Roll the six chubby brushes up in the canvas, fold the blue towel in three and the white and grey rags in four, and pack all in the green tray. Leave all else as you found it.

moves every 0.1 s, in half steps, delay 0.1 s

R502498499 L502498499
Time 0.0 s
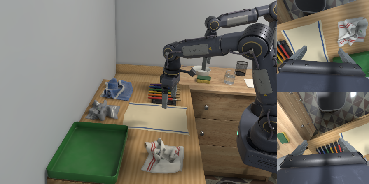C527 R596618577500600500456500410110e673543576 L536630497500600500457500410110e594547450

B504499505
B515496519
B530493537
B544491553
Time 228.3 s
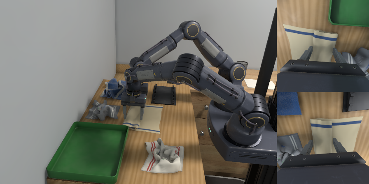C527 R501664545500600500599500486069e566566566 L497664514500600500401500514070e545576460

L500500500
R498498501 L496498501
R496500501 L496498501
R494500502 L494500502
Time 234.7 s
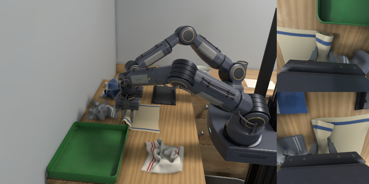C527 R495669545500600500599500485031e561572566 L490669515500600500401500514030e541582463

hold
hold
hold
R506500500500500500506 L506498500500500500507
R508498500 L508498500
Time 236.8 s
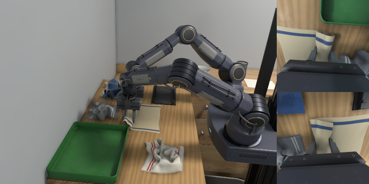C527 R496669545500600500599500485043e562571566 L491669515500600500401500514043e542581463

hold
hold
hold
R504498501500500500506 L504498499501500502506
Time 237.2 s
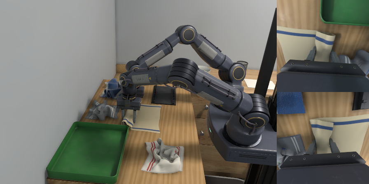C527 R496669545500600500599500485043e561571566 L491669515500600500401500514043e542581463

R508498500 L506498500
L506498500500500500500
hold
hold
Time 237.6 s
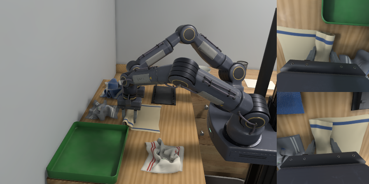C527 R497669545500600500599500485049e562571566 L492669515500600500401500514049e542580462

hold
L502498499
hold
hold
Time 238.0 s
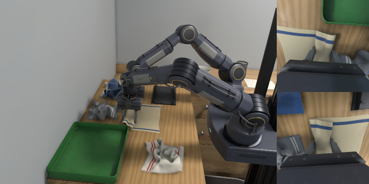C527 R497669545500600500599500485049e562571566 L492669515500600500401500514049e542580462

R504498499500500500506 L504498499500500500506
R506498498 L508498500
R506498500
hold
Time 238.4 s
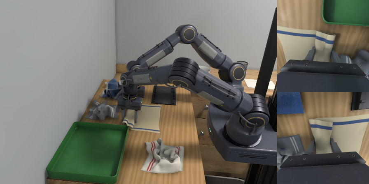C527 R497669545500600500599500485049e562571566 L493669515500600500401500514049e543580462

L502500499
R502500499
hold
hold
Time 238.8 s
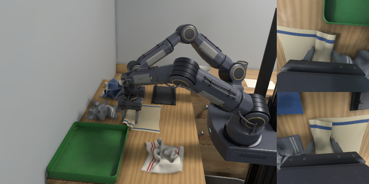C527 R498669545500600500599500485055e562571566 L493669515500600500401500514055e543580462

hold
R506498498500500500506 L504498501500500500506
R508498500 L508498500
hold
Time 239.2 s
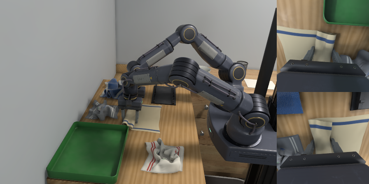C527 R498669545500600500599500485055e562571566 L493669515500600500401500514055e543580462

hold
hold
R502498499
hold
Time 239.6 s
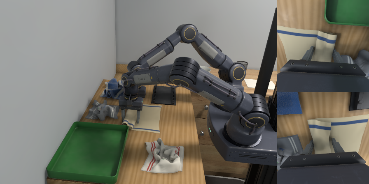C527 R498669545500600500599500485061e563570566 L494669515500600500401500514061e543580462

hold
R506498500500500500508 L506498498500500500508
R508498500 L508498500
R508498500 L508498500
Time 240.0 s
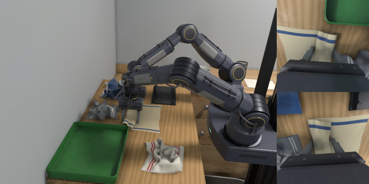C527 R499669545500600500599500485061e563570566 L494669515500600500401500514062e543579461

hold
hold
hold
hold
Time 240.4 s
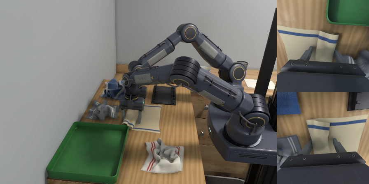C527 R499669545500600500599500485069e563569566 L495669515500600500401500514069e543579461

hold
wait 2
R500498500 L500498500
hold
R498498501 L498498501
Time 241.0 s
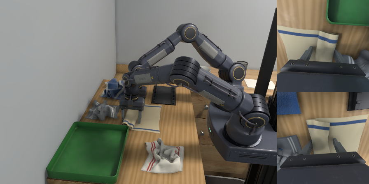C527 R499669545500600500599500485069e563570566 L494669515500600500401500514069e543579461

R498498501
R498498501 L498498501
R498496501 L498496501
R498490501 L500490500
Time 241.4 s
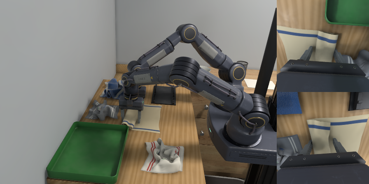C527 R499669545500600500599500485069e563570566 L494669515500600500401500514069e543579462

R500484500 L500484500
R502476499 L500476500
R502472499 L501472502
R502470499 L502468501
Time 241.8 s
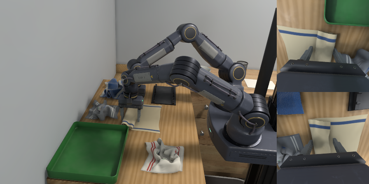C527 R498665545500600500599500485069e564568566 L493666515500600500401500514069e544578462

R500472500 L502470499
R501474502 L502474499
R502478501 L502478499
R502484499 L502482499
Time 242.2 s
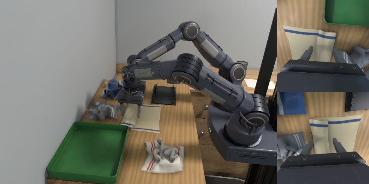C527 R498660545500600500599500485069e565567567 L493661515500600500401500514069e545576461

R502488499 L502488499
hold
hold
hold
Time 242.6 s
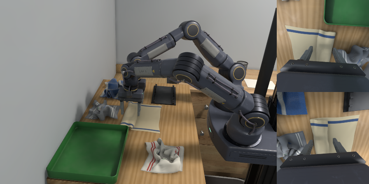C527 R498658545500600500599500485069e566566567 L493658515500600500401500514069e546575461

R509500502501500502493 L508498500500500500493
R517500502 L516498498
R531498500 L531498492
R543498499 L542498488
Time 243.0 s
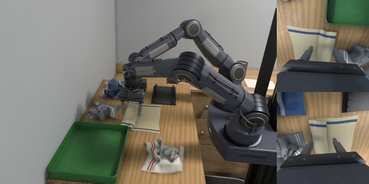C527 R501658545500600500599500485062e568564567 L496658514500600500401500514069e547573460

R558498499500500500493 L556498485
R565498501 L564498485500500500493
R568498500499500498493 L568498484
R568498500 L566498484500500500493
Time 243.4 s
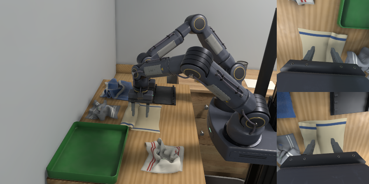C527 R514658545500600500599500485048e575557570 L509658511500600500401500514055e553566455

R566502501500498500493 L564502485
R563506502 L562506485500500500493
R548514500500500500493 L549514489e513492486
R529522498 L533522493500500500493e500502492
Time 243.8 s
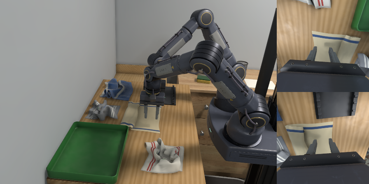C527 R525659545500600500599500486035e581553571 L520659508500600500401500514041e558562452

R514526498499500498496 L520526497
R508522500 L512522499500500500496
R506516500500500500500 L510516499
R504508501 L506508500
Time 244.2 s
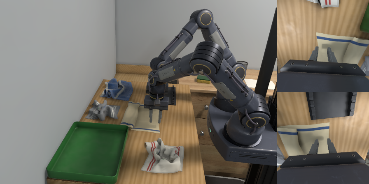C527 R528665544500600500599500486030e580553571 L524665507500600500401500514030e557563451

hold
R502500499 L502500499
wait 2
R502500499 L502500501
R502502501 L502504501
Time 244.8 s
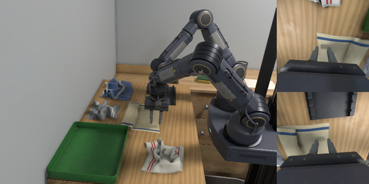C527 R528665544500600500599500486030e580554570 L524665507500600500401500514030e557563451

R502506501 L500508500
R502510501 L500510500
R504514499 L500512500
R504516499 L500514500
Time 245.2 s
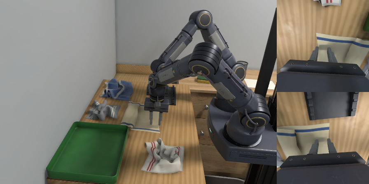C527 R528667544500600500599500486030e579554570 L524667507500600500401500514030e556563451

R504516501 L500514500
R504512501 L500512500
R504508501 L500508500
R502504499 L502506501
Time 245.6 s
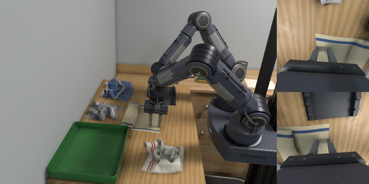C527 R528670544500600500599500486030e577555569 L523670507500600500401500514030e555565452

R502502499
hold
hold
R502502499500500500497 L502502499500500500497
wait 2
R502502499500500500508 L502502499500500500508
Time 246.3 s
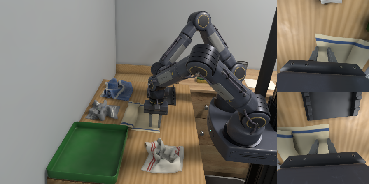C527 R528670544500600500599500486030e577555569 L523670507500600500401500514030e555565452

R502502499500500500497
L502502499500500500497
hold
R502502501500500500508
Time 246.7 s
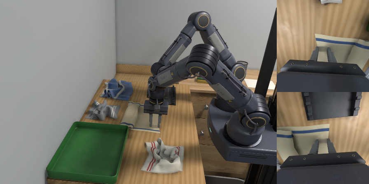C527 R528670544500600500599500486024e577555569 L523670507500600500401500514028e555565452

R502502501500500500497 L502502499500500500508
L502502499500500500497
hold
R502502501500500500496
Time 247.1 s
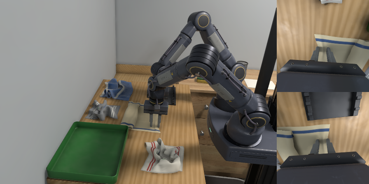C527 R528670544500600500599500486025e577555569 L523670507500600500401500514026e555565452

hold
R502502499500500500497 L502502501500500500497
hold
R502502499500500500497 L502502499500500500497
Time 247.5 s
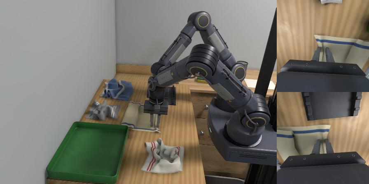C527 R528670544500600500599500486017e577555569 L523670507500600500401500514019e555565452

hold
R502502501500500500497 L502502499500500500497
hold
R502502501500500500497 L502502499500500500497
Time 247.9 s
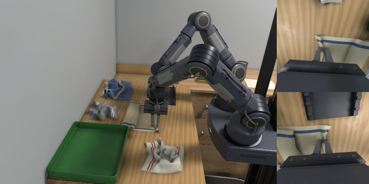C527 R528670544500600500599500486012e577555569 L523670507500600500401500514014e555565452

hold
R502502499500500500497 L502502499500500500497
hold
L500502500500500500497
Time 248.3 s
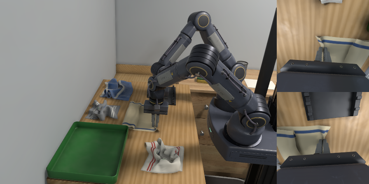C527 R528670544500600500599500486002e577555569 L523670507500600500401500514006e555565452

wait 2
L502502499
hold
L502502499498500501508
hold
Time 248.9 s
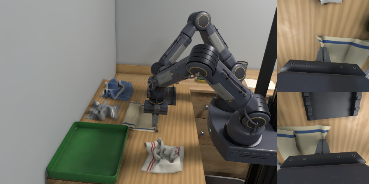C527 R528670544500600500599500486002e577555569 L523670507500600500401500514002e554565452

L502502499500500500500
hold
hold
hold
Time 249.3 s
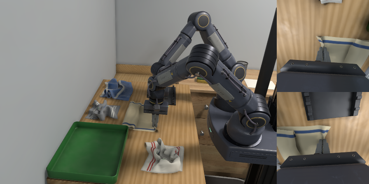C527 R528670544500600500599500486002e577555569 L523670507500600500401500514002e554565452

R502502501500500500497 L502502499500500500492
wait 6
R504500499
R504498499 L504498499
R506494500 L506494498
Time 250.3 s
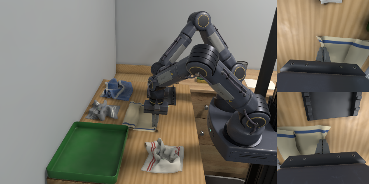C527 R528670544500600500599500486002e577555569 L523670507500600500401500514002e555565452

R506490500 L508490500
R510488499 L512488499
R514488498 L514490498
R518492497 L516492498
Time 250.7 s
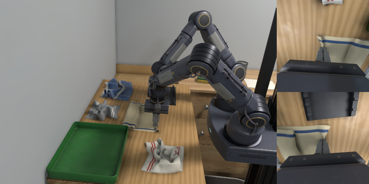C527 R529669544500600500599500486002e578554570 L524669507500600500401500514002e556564452

R518496497 L518494499
R520496499 L520496499
R520496499 L520496499
R520496497 L518496497
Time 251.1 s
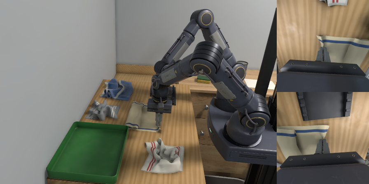C527 R533668544500600500599500486002e581553570 L528668506500600500401500514002e558562451

R518498497 L518498499
R518498497 L518498499
R520496499 L520496497
R520496499 L520496497
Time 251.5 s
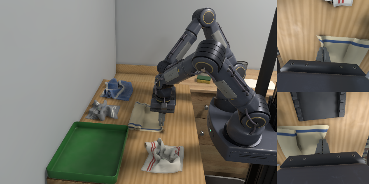C527 R537667543500600500599500486002e583551570 L532667506500600500401500514002e560560451

R518496499 L520496497
R516498498 L516498500
R514498498 L514498498
R510498499 L510498499
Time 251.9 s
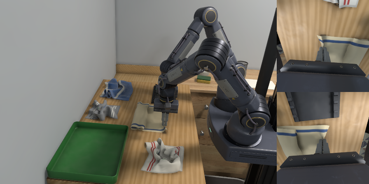C527 R540667543500600500599500486002e585550570 L535667505500600500401500514002e561559450

R506498500 L508498500
R504498499
hold
hold
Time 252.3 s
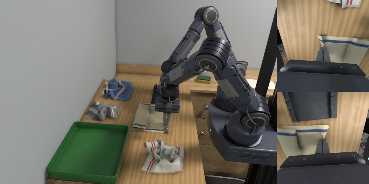C527 R541667542500600500599500486002e586550570 L536667505500600500401500514002e562559450

hold
R500496500 L500496500
R498492501 L498492501
R494484502 L494484502
R492478502 L490476501
R488472503 L488470501
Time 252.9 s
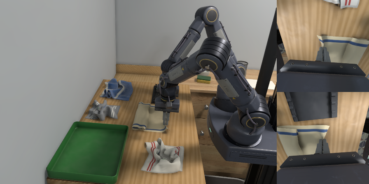C527 R540664543500600500599500486002e587549571 L535665505500600500401500514002e563558449

R486468502 L486468502
R482466503 L482468503
R482470503499500498500e504498499 L482470503499500498500
R478472504498500494500 L478472504498500494500
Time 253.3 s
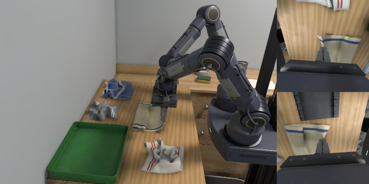C527 R537658543500600500599500486002e588548572 L532658506500600500401500514002e564557449

R476474502499500490500 L476474504499500490500
R474478505499500488500 L474478505499500488500
R474478503498500486500 L474478503499500488500
R474480503499500488500 L474480503497500488500
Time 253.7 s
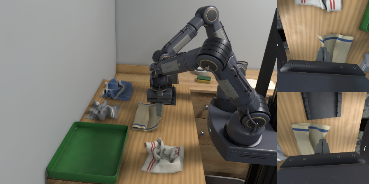C527 R532654544507600499599493486002e586550572 L527654507507600499401507514002e562559449

R472482503499500488500 L472482503496500486500
R472488505498500486500 L472488505498500486500
R471492506498500486500 L471490506498500486500
R470492504498500486500 L470492504498500486500
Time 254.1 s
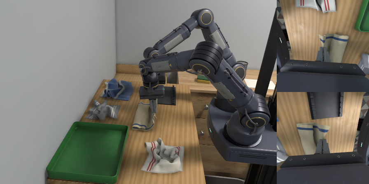C527 R526650545516599498598484486002e580554572 L521650507516599498402516514002e557563452

R470494504498500486500 L470494504498500486500
R470498504498500486500 L470498504498500486500
R470502504498500486500 L470502504498500486500
R470506504498500486500 L470506504498500486500
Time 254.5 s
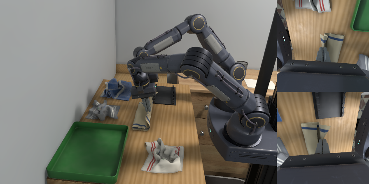C527 R519649546526596496595473486002e572560571 L514649508526596496405527514002e550570456

R470510504498500486500 L470510504496500486500
R472512503498500486500 L472512505496500486500
R472514505496500486500 L472514505498500486500
R474516505496500486500 L474516503499500488500
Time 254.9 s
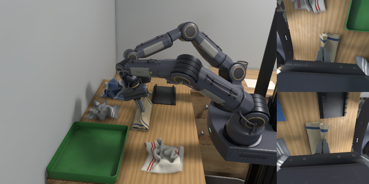C527 R512651547538593495592462487002e561573568 L507652510538592494408538513002e542581464

R474520505499500488500 L474518503499500488500
R478522502499500490500 L478522504497500490500
R480524503499500490500 L480524503497500490500
R484524502500500492500 L484524502498500492500
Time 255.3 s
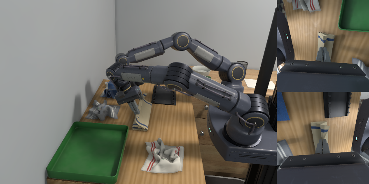C527 R507655547545589494588455487002e555582567 L501655510545589494412545513002e539588469

R488522501498500494500 L486522502500500494500
R492514502499500496500 L492514500
R496508501 L498508501499500498500
L500502500
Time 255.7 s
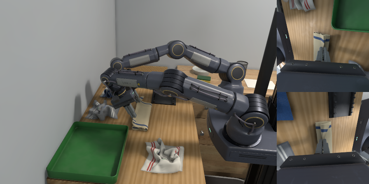C527 R503660548549587493586450488002e551592565 L498660511549587493414549513002e536596474

hold
hold
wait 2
R500500500
R498500501501500502500 L500500500501500502500
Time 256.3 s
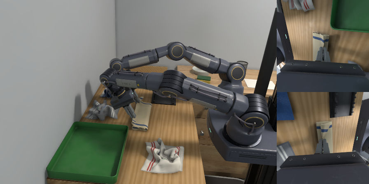C527 R503660548549587493586450488002e550593565 L498660511549587493414550513002e536597475

R496504501502500506500 L496502501502500506500
R494504502500500508500 L492504502500500508500
R490506503501500510500 L490506501501500510500
R486508504502500514500 L486508502502500514500
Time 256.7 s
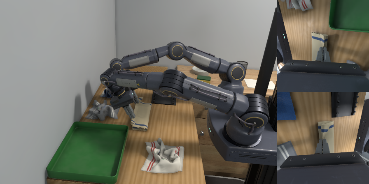C527 R501661548546589493588454488002e550592565 L496661511546589493412546513002e536596475

R486510502503500518500 L486510502503500518500
R484508502504500522500 L486510502504500522500
R486506504503500520500 L486506502504500522500
R488504503501500518500 L488504501503500518500
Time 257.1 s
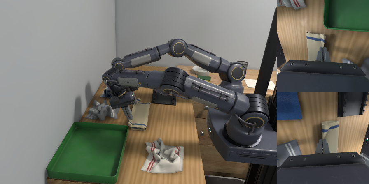C527 R498663549534594495593466487002e553586566 L493663512533594495407534514002e537591471

R492504500502500514500 L492504500501500512500
R496502501501500510500 L496502499500500508500
R500500500
hold
